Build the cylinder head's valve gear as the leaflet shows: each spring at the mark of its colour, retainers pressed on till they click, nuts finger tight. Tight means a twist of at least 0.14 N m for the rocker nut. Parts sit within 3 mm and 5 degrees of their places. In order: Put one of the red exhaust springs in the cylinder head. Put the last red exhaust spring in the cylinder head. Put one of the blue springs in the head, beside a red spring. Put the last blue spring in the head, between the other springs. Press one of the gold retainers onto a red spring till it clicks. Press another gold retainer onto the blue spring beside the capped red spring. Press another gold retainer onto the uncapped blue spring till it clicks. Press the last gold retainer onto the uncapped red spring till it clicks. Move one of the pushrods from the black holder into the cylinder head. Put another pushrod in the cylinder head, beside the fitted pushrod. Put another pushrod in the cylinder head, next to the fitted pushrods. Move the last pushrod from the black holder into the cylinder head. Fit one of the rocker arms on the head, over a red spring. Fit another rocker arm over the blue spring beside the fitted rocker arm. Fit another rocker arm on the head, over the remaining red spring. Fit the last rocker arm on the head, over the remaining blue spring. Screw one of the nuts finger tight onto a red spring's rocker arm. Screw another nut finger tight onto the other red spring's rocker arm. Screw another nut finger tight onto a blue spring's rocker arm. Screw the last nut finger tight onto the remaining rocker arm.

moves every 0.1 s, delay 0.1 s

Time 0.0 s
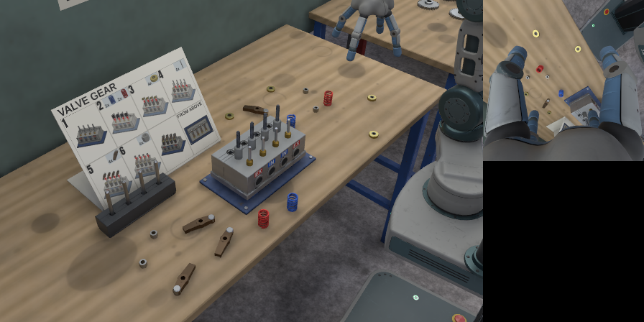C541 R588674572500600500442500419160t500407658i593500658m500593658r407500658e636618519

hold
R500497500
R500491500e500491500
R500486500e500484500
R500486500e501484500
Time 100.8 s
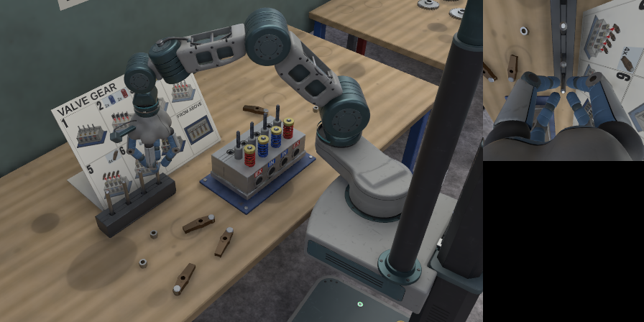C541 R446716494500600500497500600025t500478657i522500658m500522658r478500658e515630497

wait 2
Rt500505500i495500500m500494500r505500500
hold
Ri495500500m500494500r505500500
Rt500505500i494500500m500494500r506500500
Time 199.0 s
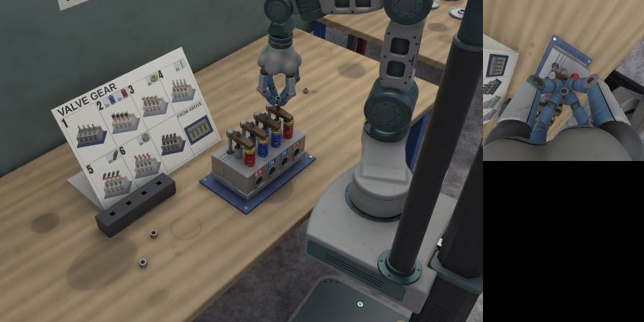C541 R525694533500600500554500416013t500485657i517500657m500517658r485500657e590611505

R500504500
R500505500
R500505500
R500505500
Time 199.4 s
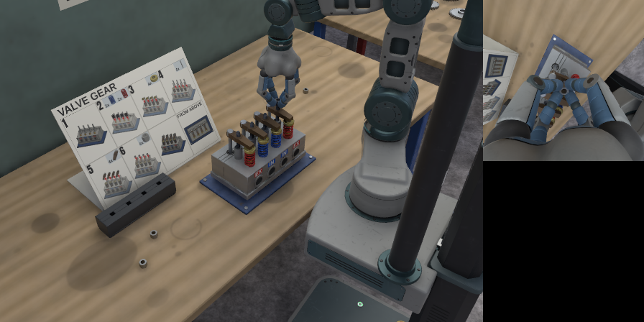C541 R525696533500600500554500416013t500485657i517500657m500517658r485500657e589611505

R500505500
R500505500
Ri488501493r511501494
R500501500
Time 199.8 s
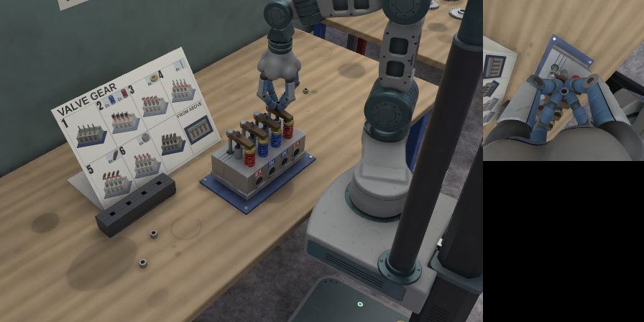C541 R525698533500600500554500416013t500485657i517500657m500517658r485500657e589612506

hold
hold
R500500501500513500500t500509496i486501493m500484492r514501493
R500501501500527500500i485501493m500483491r514501493
R500501501500541500500i485501493r514501493
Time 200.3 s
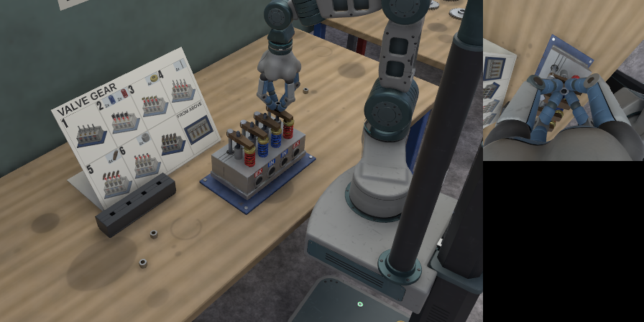C541 R525698533500600500547500412013t500485657i517500657m500517658r485500657e589612506

R501500501500551500500i485501492r514501493
R501500501500555500500i485501492r514501492
R501501500500555500500i485501492r514501492e502501502
R501501500500556500500
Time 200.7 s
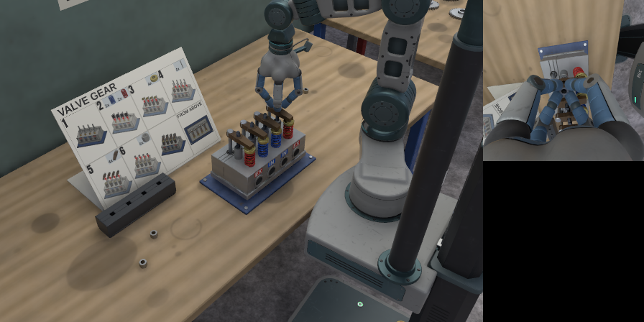C541 R526698533500600500469500405013t500485657i517500657m500517657r485500657e589612506

R501500500500556500500i485501492r514501493
R500501500500556500500
R501501500500556500500
R501500500499556500500
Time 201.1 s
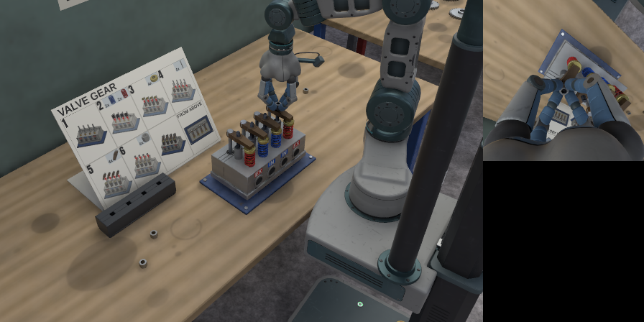C541 R526698533500600501408500460013t500485657i517500657m500517657r485500657e589612505

R500501500499555500500
R500501500500555500500
R500500499500556500500
R500501499500556500500
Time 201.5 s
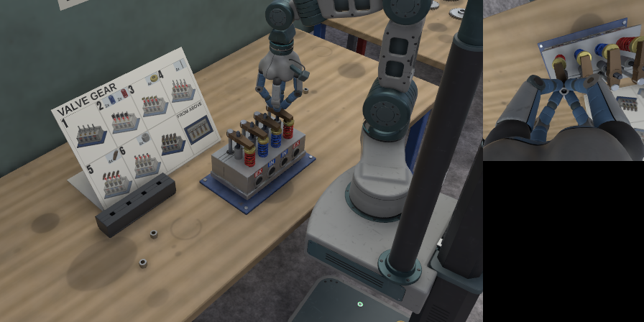C541 R526698533500600500405500532013t500485657i517500657m500517657r485500657e589611505

R500501500500556500500
R500500500500556500500
R499501500499555500500
R499501500500555500500e500500503
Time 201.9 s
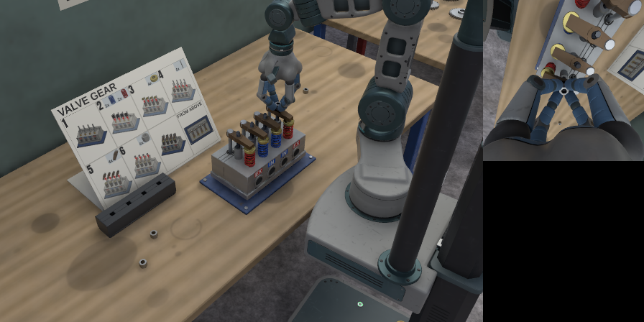C541 R526698533500600500470500596013t500485657i517500657m500517657r485500657e588611504

R499500500500556500500
R499500500500556501500i486501493r514501493
R499501500500556500500
R499500500500555500500
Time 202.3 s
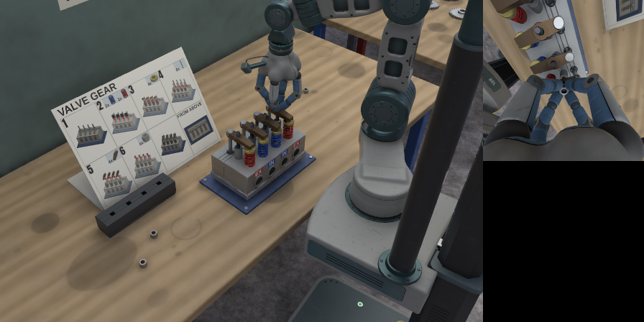C541 R526698533500600500542500591013t500485657i517500657m500517657r485500657e589611505

R499500500500555500500
R499501501500556500500
R499501501500553500500
R499500501500539500500
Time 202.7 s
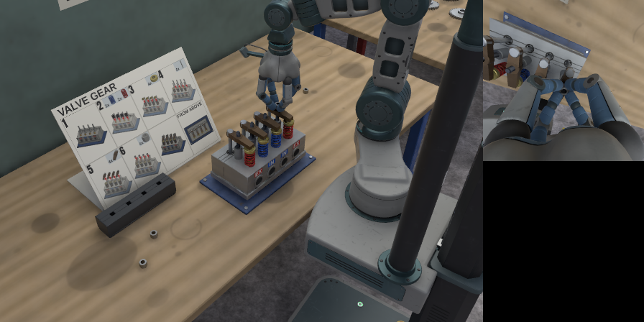C541 R526698533500600499598500520013t500485657i517500657m500517657r485500657e588611504

R500500500501523500500
R500501500501516500500
R500501500500515500500
R500500501500514500500
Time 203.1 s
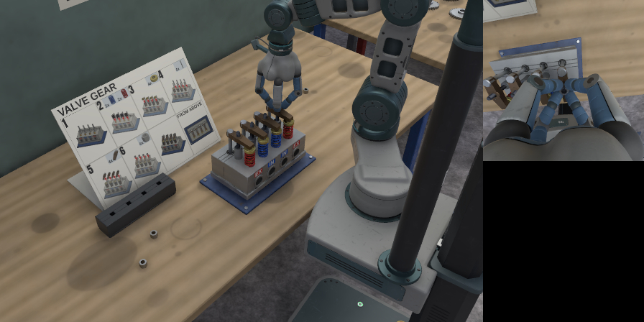C541 R525698533500600500599500483013t500485657i517500657m500517657r485500657e588612504

R500500501500514500500e496501494
R500500502500515500500e490504482
R499500501500516500500e483506470
R499500501500518500500e477507463
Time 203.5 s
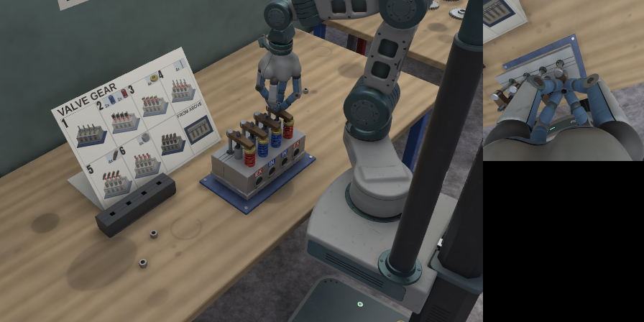C541 R525698533500600500593500465013t500485657i516500657m500517657r484500657e586612500

R499501501500519500500e472506462
R499501500501517499500e472504467
R500500500501510499500
hold
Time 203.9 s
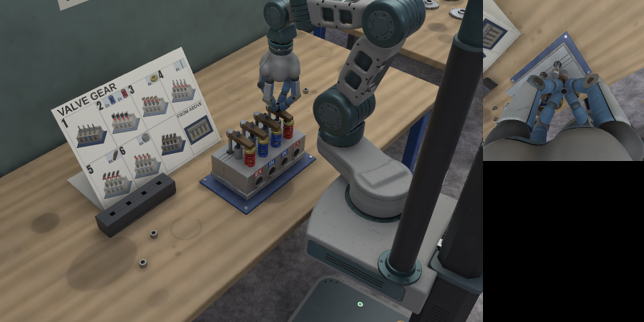C541 R525699533499600500580500441013t500485657i517500657m500517657r485500657e576615485

hold
R500500500500496500500i487501493m499485492r513501493e497500498
R500500500500492500500t500504498i494500497m500493497r506500497e495500497
R500501500500483500500t500499500i501500500m500501500r499500500
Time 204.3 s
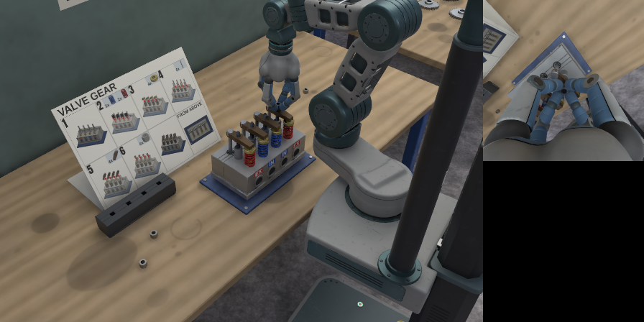C541 R525698533500600500580500440013t500485657i517500657m500517657r485500657e574615483

R500501500500472500500t500497500i502500500m500503500r497500500
R500500501500460500500t500495500i504500500m500504500r495500500
R500500500500452500500t500493500i506500500m500505500r495500500
R501500500500447500500t500495500i505500500m500503500r495500500e513499514
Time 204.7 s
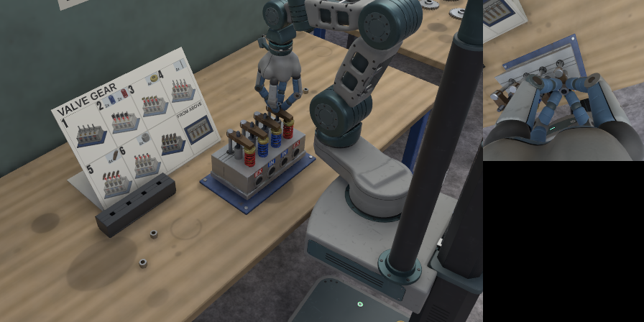C541 R525699533500600500599500485020t500482658i520500657m500520658r481500658e577614486

R501500500500444500500i501500500r497500500
R501500500500443500500r499500500
R500500500500443500500
R500500500500442500500
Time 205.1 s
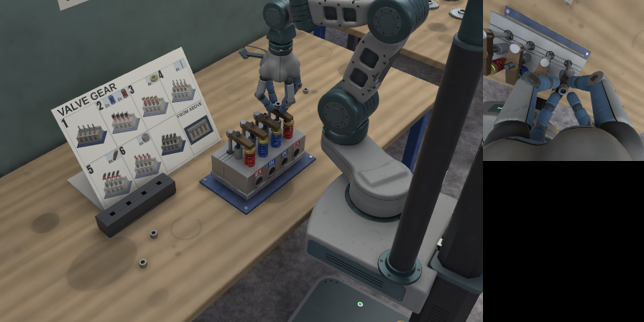C541 R526699533500600500583500555026t500478658i523500657m500522658r477500658e580614490

R500500500500442501500
R500500500499443500500
R500499500500443500500e507498513
R500500500500442500500
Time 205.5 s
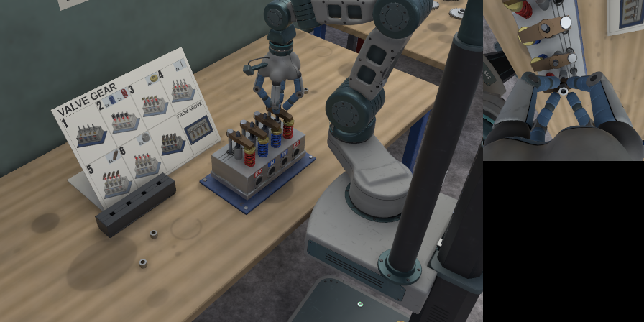C541 R526699533500600500511500599026t500478658i522500657m500522658r477500658e583613495

R501500500500442500500
R500500500500443500500
R500500500500443500500
R500499500500443500500
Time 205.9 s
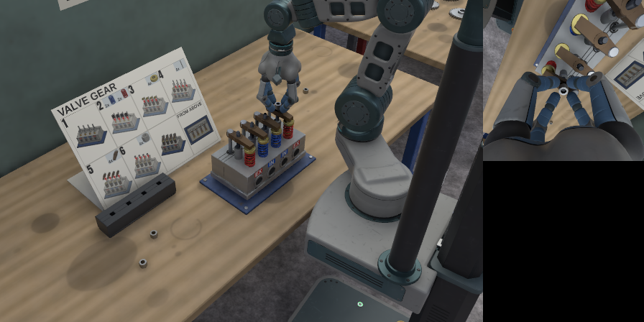C541 R526699533500600500431500573026t500478658i522500657m500522658r477500658e586613499

R500499500500443500500
R500500500500442500500
R500500500500442500500
R500500500500443500500
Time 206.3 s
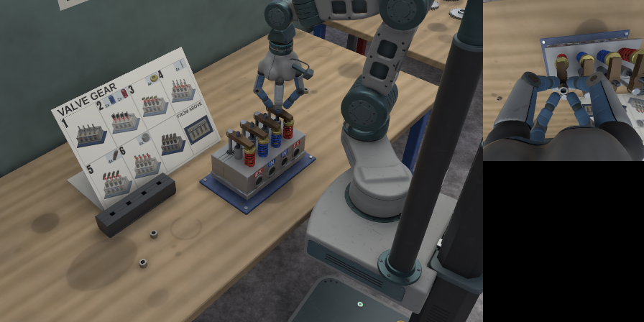C541 R526698533500600500400500494026t500478658i522500657m500522658r477500658e587612501

R500500500500443500500
R500500500500442500500
R500500500500442500500
R500500500501443500500
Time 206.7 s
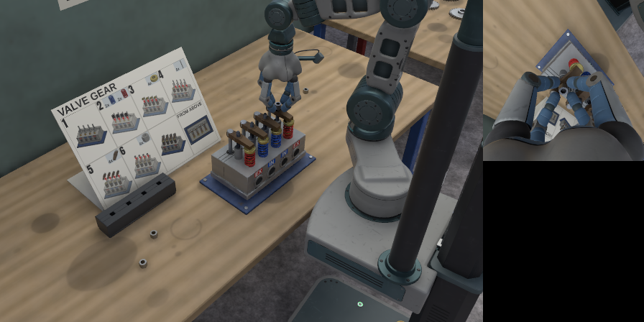C541 R526698533500600499440500420026t500478658i522500657m500522658r477500658e587612503

R500500500501443500500
R500500500500442500500
R500500500500443500500
R500500500500450500500
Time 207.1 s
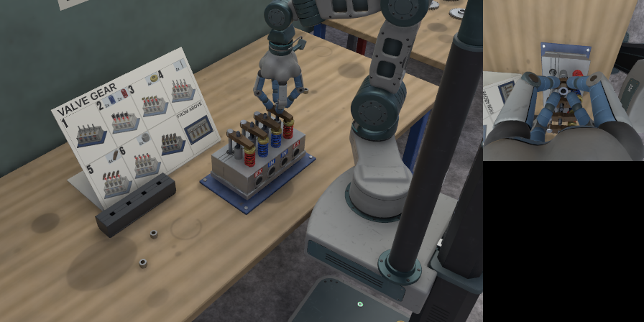C541 R526698533500600500522500402026t500478658i522500657m500522658r477500658e588612504

R500500500500460500500
R500500500500476500500
hold
hold
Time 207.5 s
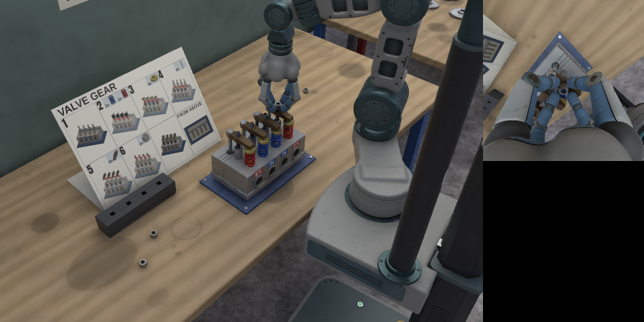C541 R526698533500600500574500432026t500478658i522500657m500522658r477500658e588612504

R500500500500504501500t500504500i497500500m500496500r504500500
R500500500500508500500t500505500i496500500m500495500r505500500
R500500500500517500500t500505500i496500500m500495500r505500500
R499500500500528500500t500505500i496500500m500494500r505500500
